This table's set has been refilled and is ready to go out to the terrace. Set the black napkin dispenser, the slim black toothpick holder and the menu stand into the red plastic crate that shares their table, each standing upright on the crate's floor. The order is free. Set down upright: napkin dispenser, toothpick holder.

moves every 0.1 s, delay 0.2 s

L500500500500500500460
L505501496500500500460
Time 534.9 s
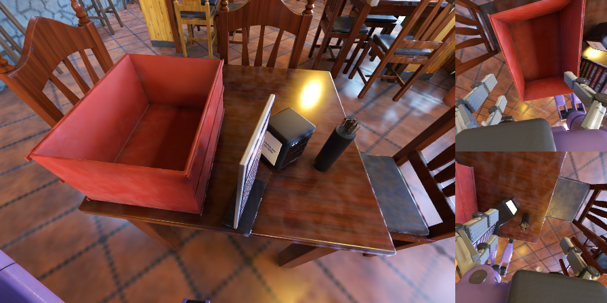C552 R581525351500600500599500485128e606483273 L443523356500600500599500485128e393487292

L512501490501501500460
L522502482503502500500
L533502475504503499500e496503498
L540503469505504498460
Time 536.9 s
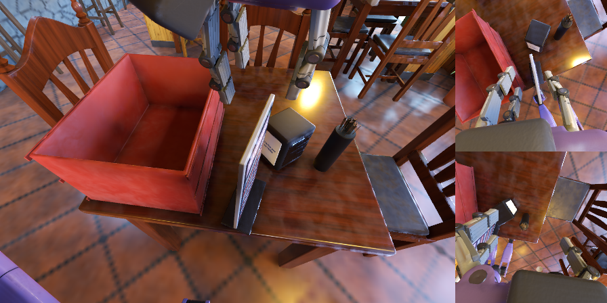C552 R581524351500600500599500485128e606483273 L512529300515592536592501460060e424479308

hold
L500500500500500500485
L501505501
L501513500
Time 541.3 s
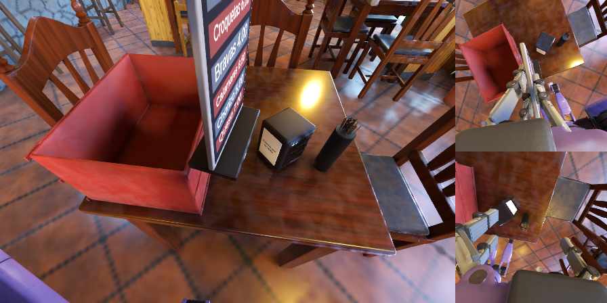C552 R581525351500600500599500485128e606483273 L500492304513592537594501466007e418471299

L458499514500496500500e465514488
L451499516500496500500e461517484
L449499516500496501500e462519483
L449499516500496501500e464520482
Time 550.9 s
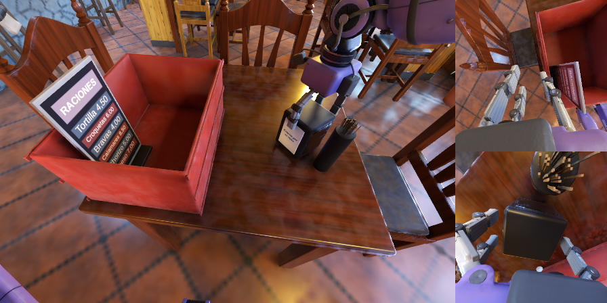C552 R559592349500600500416500446128e603497285 L401528345506592539599500485040e365507252

hold
R500500500
R500499501500500500460
R500499500500500500460
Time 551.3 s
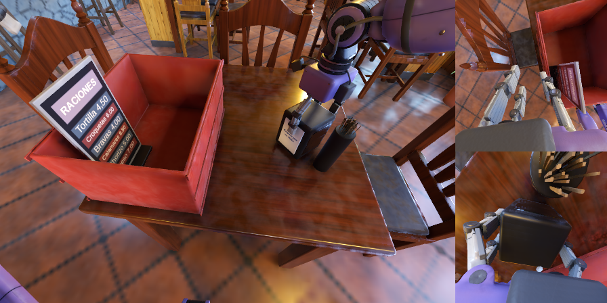C552 R559594349500600500416500446108e603497286 L401528345506592539599500485040e365507252

R500500500500500499490
R500500500500500499490
R500500500500500500490
hold
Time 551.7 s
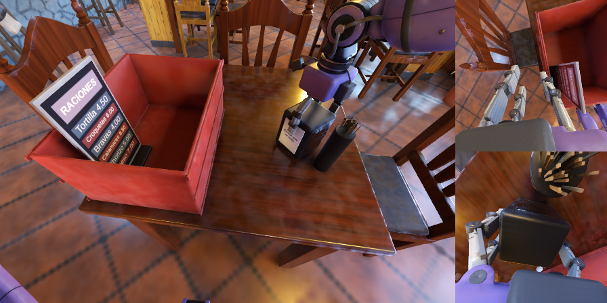C552 R559593349500600500416500446105e603497286 L401528345506592539599500485040e365507252

hold
hold
hold
hold
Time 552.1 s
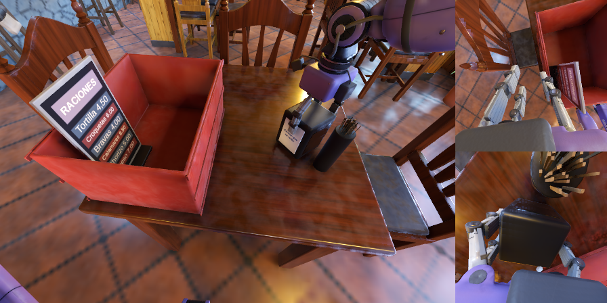C552 R559594349499600500416500446105e603497286 L401528345506592539599500485040e365507252

R500494500e497494500
R499485500
R498473501
R498463500
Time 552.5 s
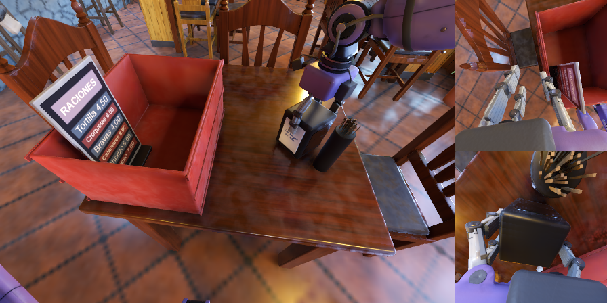C553 R559591349500600500416500446105e603495285 L401528345506592539599500485040e365507252

R497455500
R493451501500499500500
R489451501500498500500e492481495
R485452501500496500500e491485498
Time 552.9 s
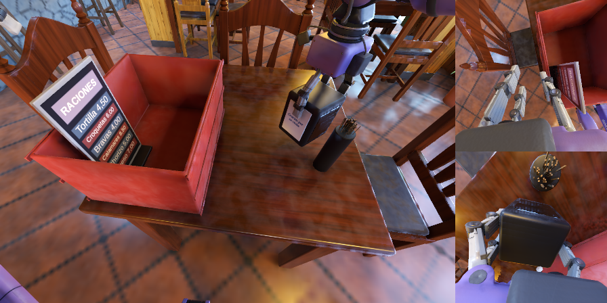C552 R557573349500600500416500446105e603489281 L401528345506592539599500485040e365507252

R481454501500494499500e491491502
R478456502500493500500
R473459502500491500500
R469463502500490500500e481494511
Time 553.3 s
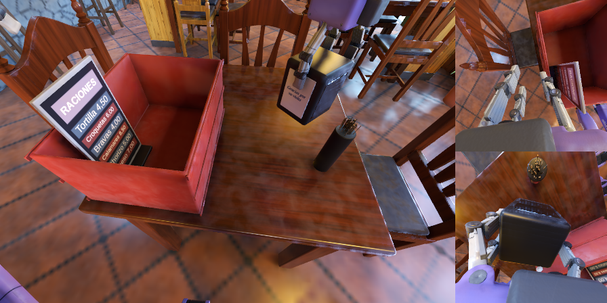C553 R549553349500600500421500439105e599484281 L401528345506592539599500485040e365507252

R469470502500491500500e481497512
R472478502500493500500
R479485502500494500500
R486490501500496500500
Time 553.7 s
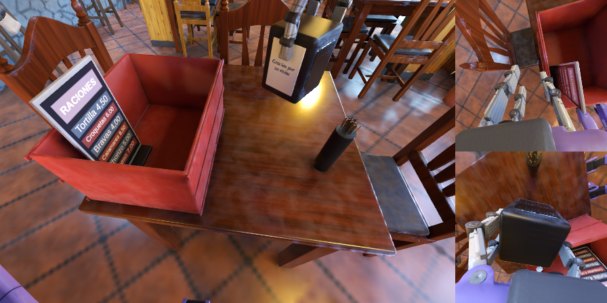C553 R536539350500600500430500429105e590481286 L401528345506592539599500485040e365507252

R493495500500498501500
hold
hold
hold
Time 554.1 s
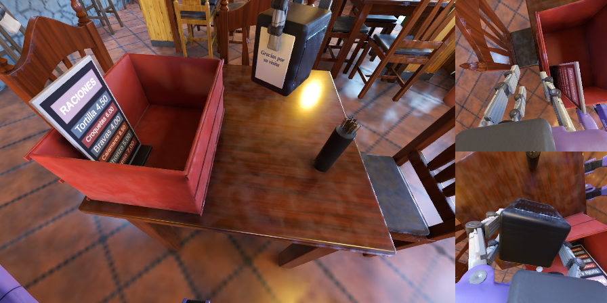C553 R532537351500600500433500426105e588480287 L401528345506592539599500485040e365507252

R492495501500498500500
R483491501500495500500
R470488502500492499500
R461486502501490500500
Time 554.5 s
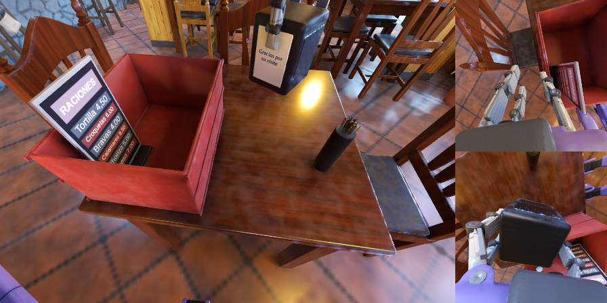C553 R529535351500600499435499424105e585480289 L401528345506592539599500485040e365507252

R454487503501488500500e465494512
R451489503500487500500e459495512
R449493503500487500500e457499513
R449496503501488500500e457502512
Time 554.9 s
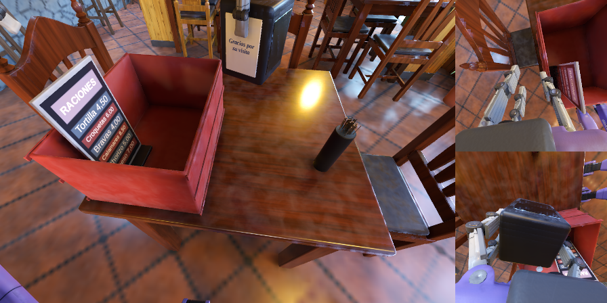C552 R510530353500600499450500414105e570478295 L401528345506592539599500485040e365507253

R449497503501488501500e456503510
R449500503500488501500e455510511
R450505503500489500500e455516511
R453514503501490500500
